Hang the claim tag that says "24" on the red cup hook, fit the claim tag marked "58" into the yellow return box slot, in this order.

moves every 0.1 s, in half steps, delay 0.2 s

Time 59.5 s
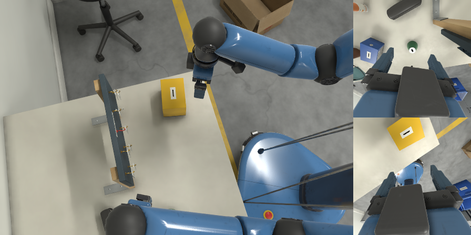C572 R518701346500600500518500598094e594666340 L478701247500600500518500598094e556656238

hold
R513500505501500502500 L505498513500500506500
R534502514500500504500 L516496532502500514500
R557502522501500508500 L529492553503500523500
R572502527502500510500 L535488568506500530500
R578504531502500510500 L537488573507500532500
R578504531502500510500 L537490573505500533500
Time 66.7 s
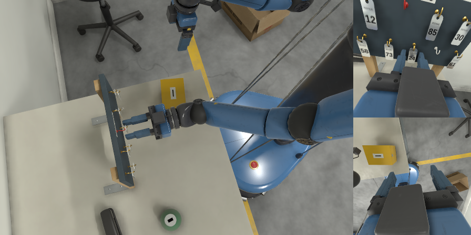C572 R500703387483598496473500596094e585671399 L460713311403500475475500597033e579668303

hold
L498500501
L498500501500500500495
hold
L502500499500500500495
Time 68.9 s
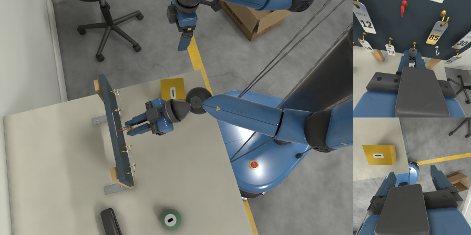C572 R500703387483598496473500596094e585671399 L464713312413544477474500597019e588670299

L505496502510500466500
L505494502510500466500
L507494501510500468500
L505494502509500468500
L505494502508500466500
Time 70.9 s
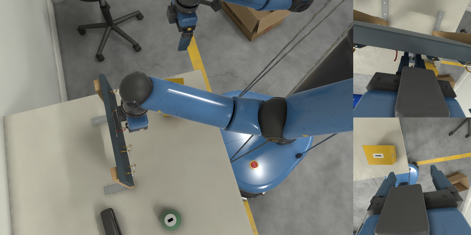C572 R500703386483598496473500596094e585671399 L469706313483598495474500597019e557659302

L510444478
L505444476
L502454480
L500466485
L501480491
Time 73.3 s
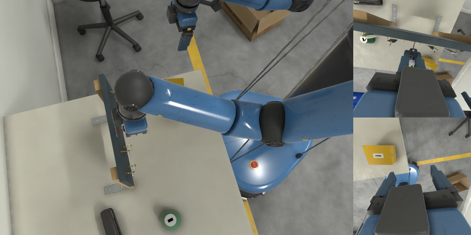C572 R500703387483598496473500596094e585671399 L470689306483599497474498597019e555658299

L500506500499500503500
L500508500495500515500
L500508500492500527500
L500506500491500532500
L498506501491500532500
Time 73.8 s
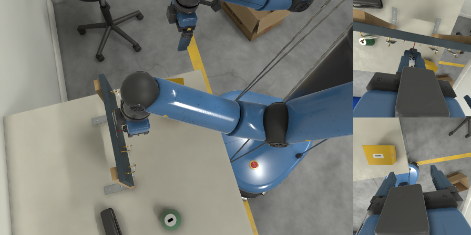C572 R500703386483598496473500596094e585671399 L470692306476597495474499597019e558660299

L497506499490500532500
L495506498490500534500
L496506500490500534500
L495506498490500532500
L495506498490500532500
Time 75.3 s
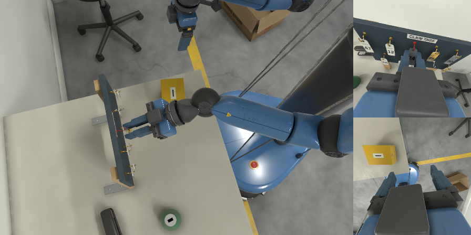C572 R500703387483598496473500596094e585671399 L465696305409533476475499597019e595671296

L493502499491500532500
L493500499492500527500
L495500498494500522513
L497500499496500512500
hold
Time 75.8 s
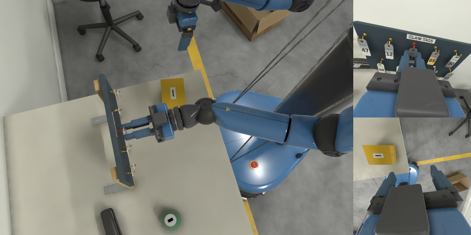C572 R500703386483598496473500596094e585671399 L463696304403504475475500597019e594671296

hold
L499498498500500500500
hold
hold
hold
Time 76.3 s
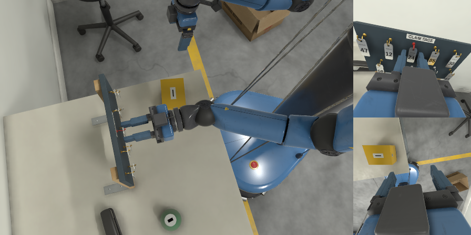C572 R500703387483598496473500596094e585671399 L463696304403500476476500597032e593671297

L514500503
L529504501
L535524479
L534544451
L529560434500498500500
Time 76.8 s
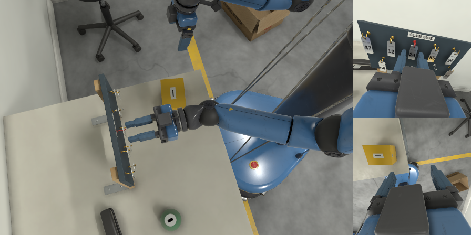C572 R500703387483598496473500596094e585671399 L467697304403500476476500597032e595671296

L521562431
L515552442
L511536459
L509522475
L506512484
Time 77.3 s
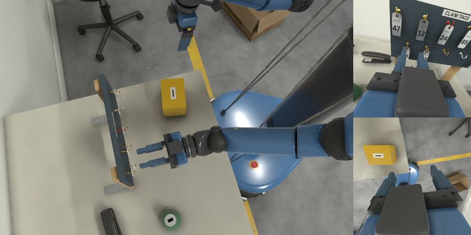C572 R500703386483598496473500596094e585671399 L473712288403500475475500597032e599672294

L503506492
hold
hold
hold
hold
hold
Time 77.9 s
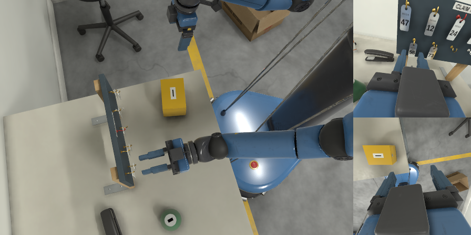C572 R500703386483598496473500596094e585671399 L474714285403500475475500597032e598672294

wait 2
L488498496500498500500
L474498494
L473498492
L480502493499500498500
L488500496
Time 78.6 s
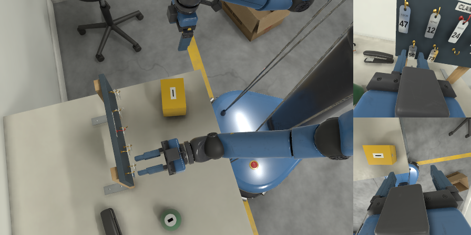C572 R500703386483598496473500596094e585671399 L470714284403500474474500597032e595671294

hold
hold
L502498499500500500495
hold
L500500500
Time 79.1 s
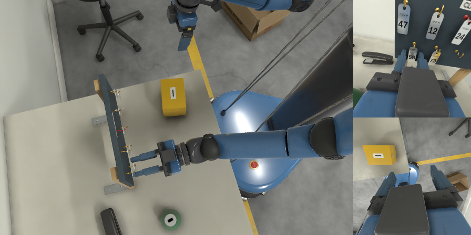C572 R500703386483598496473500596094e585671399 L468714283403500474474500597032e592671294

L500500500500500500495
hold
L500500500500500500495
hold
L501500502500500500495
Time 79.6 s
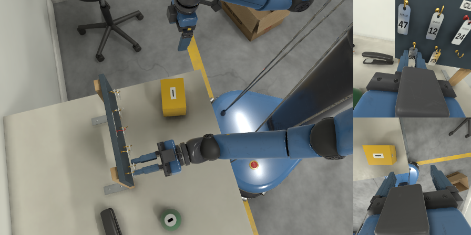C572 R500703386483598496473500596094e585671399 L468714283403500474474500597019e592671294

hold
L500500500500500500495
hold
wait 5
L504502498502500490500
L506502500506498482500
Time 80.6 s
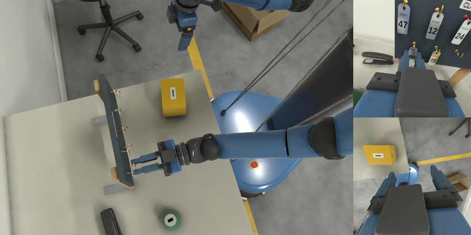C572 R500703387483598496473500596094e585671399 L468714283403500474474500597019e592671294

L508502499507498480500
L507500501506500482500
L506500500505500485500
L504500500505500485500
L504498500504500483500
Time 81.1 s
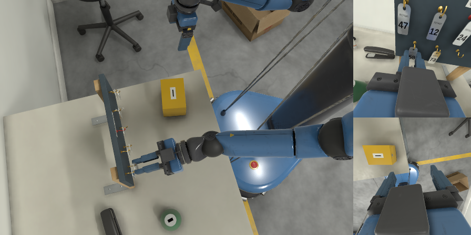C572 R500703387483598495474500596094e585671399 L469714283405515474473500596019e597671294

L504498500504500483500
L504498500505500485500
L504498500506500484500
L507498501506500478500
L508498503508500473500
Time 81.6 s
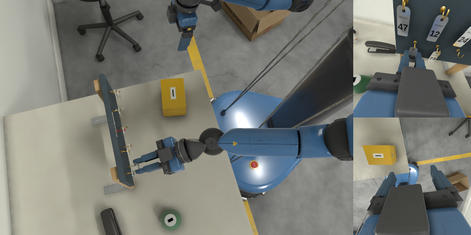C572 R500703386483598496473500596094e585671399 L470714283408530475473500596019e600672294

L508498503509500470500
L508498503509500468500
L508496503510502468500
L508496503510502468500
L508494503510500466500
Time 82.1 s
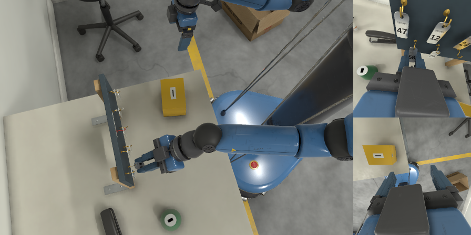C572 R500703386483598496473500596094e585671399 L473713284421557478473500596019e599672294

L507494501510500466500
L507494501510500468500
L505492502509500468500
L505492502508500466500
L504492500510498466500
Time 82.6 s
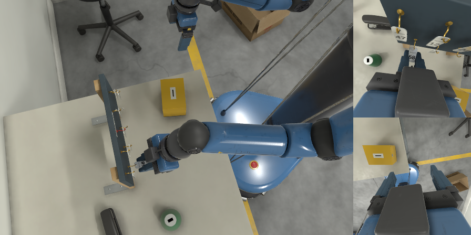C572 R500703386483598496473500596094e585671399 L475712285442580485474500597019e590671294

L504492500510498466500
L504492500510500466500
L503492501510500468500
L503490501510500468500
L503490501506500478500
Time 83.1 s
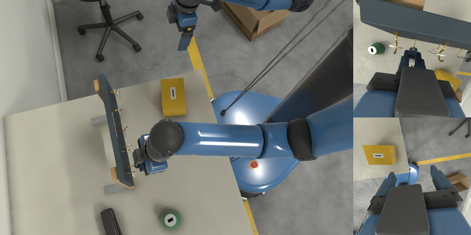C572 R500703386483598496473500596094e585671399 L476710285471595492474500597019e574667293

L500492500502500490500
L500494500
L500492500
L500492500
hold
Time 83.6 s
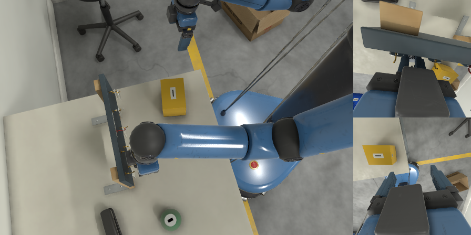C572 R500703386483598496473500596094e585671399 L476708285484599496474500597019e564663292

hold
L505498502
L512494504
L521494509499502503500
R501498497500498500495 L525496513496504506500
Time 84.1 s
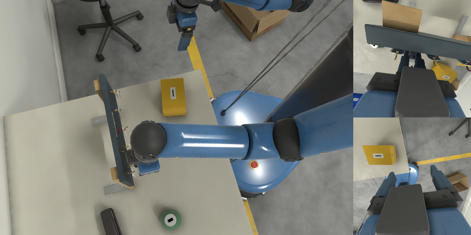C572 R500703386483598496473500596094e585671399 L477707286484599496474500597019e565663292

R498498484497490499500 L519500520494508516500
R495496467494482500487 L511502528491512525500
R494494455492474501500 L507502534488516529500
R491492447491468499484 L507500534486516530500
R491492443490466498500 L507500534489516531500
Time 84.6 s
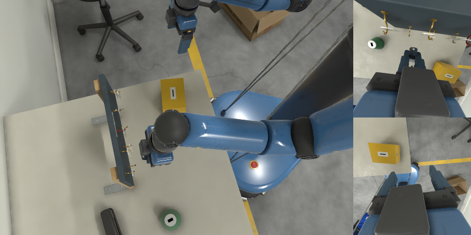C572 R500702382484598491464503593082e584671399 L482706291469595492481502598019e576668294

R491492441488466498492 L507500532489516531500
R491492441489466500500 L507500532489516531500
R493492442489466500492 L507500534489516531500
R494492444489466500500 L508498536488516529500
R492492445489466500491 L508498536488516529500
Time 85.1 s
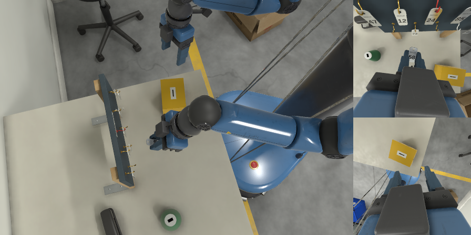C572 R497700366490597478436511576058e576672398 L484706300442581489495510599019e594671295

R492492445490468498500 L507498534489516531500
R491492443490468498492 L509498533489516531500
R491492443489466500500 L510498535489516531500
R494490444489466500492 L510498535487516531500
R495490446488466498500 L511498537486516530500
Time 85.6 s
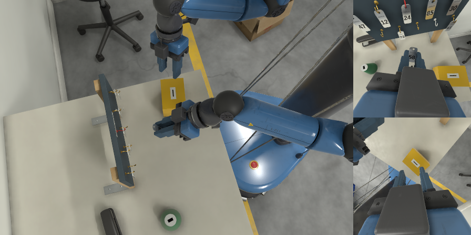C572 R495698352498595468417517554040e566671395 L486706309422562491504520598019e608671292

R494492444488466498492 L511496537488516529500
R492492445489466500500 L511496537488516529500
R493492447491468499496 L513498536488514529500
R494492459491474499500 L510498528492512523500
R497494471494482500500 L507496521494510518500
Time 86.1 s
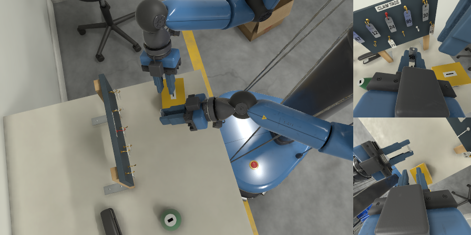C572 R492696335512591460404521519020e555669390 L489705320406534499511535593019e616670288

R499496483496490502500 L505498513496506510500
R500498489498494501500 L503500507498504505500
L502498504499502503500
R499500498499498498500
hold
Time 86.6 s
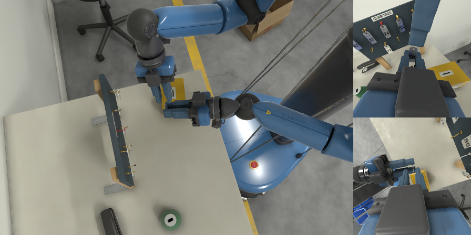C572 R491695328518589458402522505020e550668386 L491705324403523504513540591019e617670286

hold
R500498500
hold
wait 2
R500512496
R501524491
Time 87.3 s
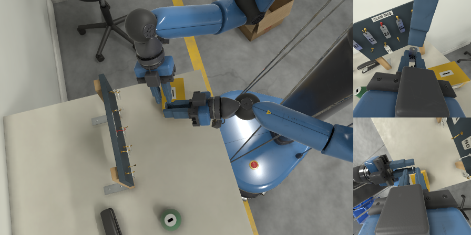C572 R491695328519589458403522504020e549667386 L491704324403523504513540591019e617670286

R502522490
R503516492
hold
hold
R501500502501502502480
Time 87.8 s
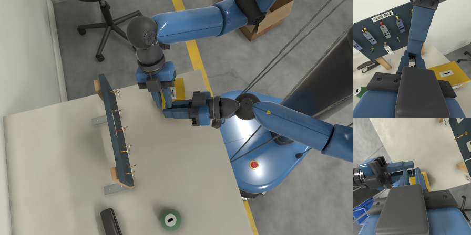C572 R492700326519589458403522504020e550668386 L491704324403523504513540591019e617670286

hold
R502500499500500500500
hold
hold
hold
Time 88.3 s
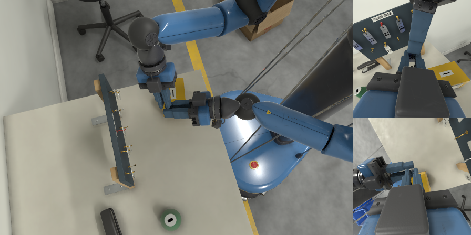C572 R492700326518589458403522505003e550668386 L491704324403523504513540591019e617670286

hold
hold
L501500502500500500513
hold
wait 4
R493494503500502504500 L510496498
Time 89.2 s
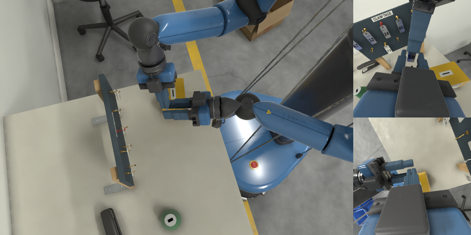C572 R492700326518589458403522505001e550668386 L491705324403523504513540591032e617670286

R480484510502506514500 L530492499
R481488521508506520500 L539490484504496498500
R493502535516500522500 L534490458509488496500
R508518544524494520500 L521492437516482491500
R519532551530488516500 L506496426520480490500
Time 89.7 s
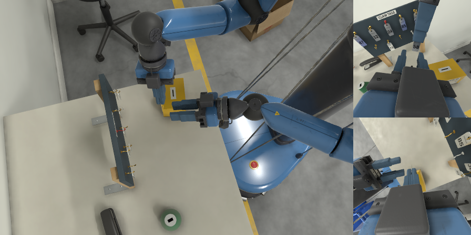C572 R489698329509591460401513508001e552668386 L496703323403524503513539591032e621669283

R525540555531486513500 L498498423520478490500
R527542556531486513500 L496498422520478490500
R525538550531486511500 L496498422521478487500
R521530541525488509500 L498498421521478487500
R516520528518494506500 L498498423521476489500
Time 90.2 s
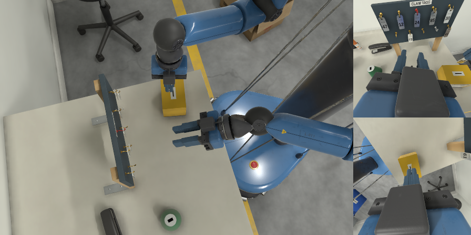C572 R494707343497599486400497499001e562671390 L498702303406533490498522598032e628667286

R507508512508498503500 L496498424521476489500
L496498428517480489500
L496498439515482489500
L498498460510488494500
R500500500 L499500483504494498500
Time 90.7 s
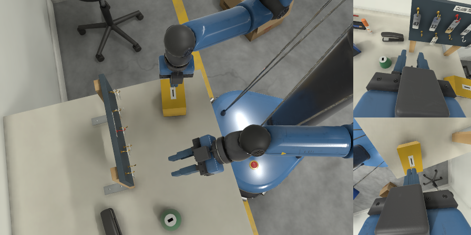C572 R497711349493600499401493492001e566671393 L497702280415548479478503597032e627668294

hold
hold
R500510500
R500522500
R501526502
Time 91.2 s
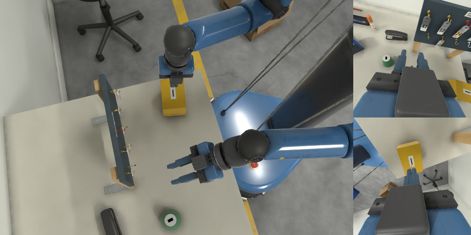C572 R497712349493600499401493492001e566671393 L496702277417550477473500596032e625669295

R501524502500498500500
R501522502
R498520501
R498512501
R500506500
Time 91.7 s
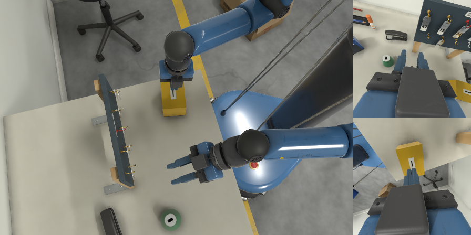C572 R497718349493600500401493492001e567671393 L496702277417550477473500596032e625669295

hold
hold
hold
R500502500
R500506500
R500508500
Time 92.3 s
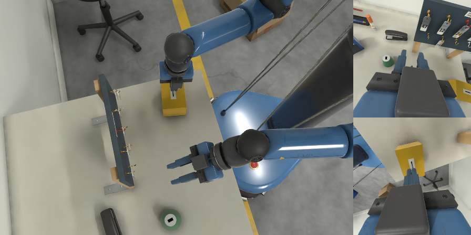C572 R497720349493600499401493492001e568671393 L496702277417550477473500596032e625669295

R500510500
R500512500
R500512500
R498516501
R498520501
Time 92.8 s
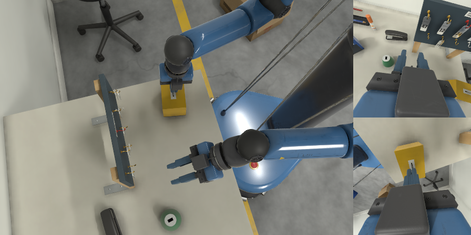C572 R497723349493600499401493492001e568671394 L496702277417550477473500596032e625669295

R498520501
R500520500
R499518498
R500514500
R500508500
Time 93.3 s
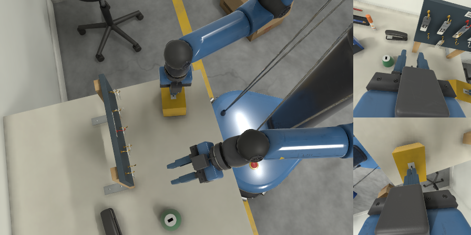C572 R497728349493600499401493492001e568671394 L496702277417550477473500596032e625669295

hold
R500500500
hold
R500498500500500500515
hold
R500500500
hold
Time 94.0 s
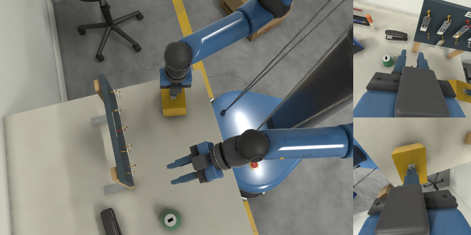C572 R497730349493600499401493492001e568671394 L496702277417550477473500596032e625669295

hold
hold
R500494500
R502470499
R504444500
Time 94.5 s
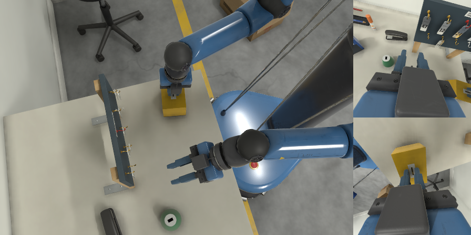C572 R497730349493600499401493492016e568671394 L496702277417550477473500596032e625669295

R504434500
R504438500
R503462501
hold
R500500500
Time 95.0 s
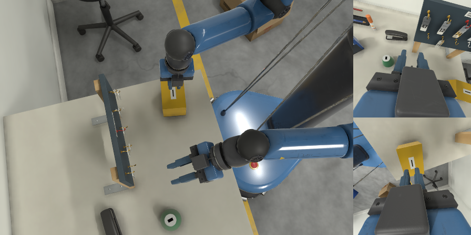C572 R498715349492600499401492492016e567671393 L496702277417550477473500596032e625669295

hold
hold
hold
hold
hold
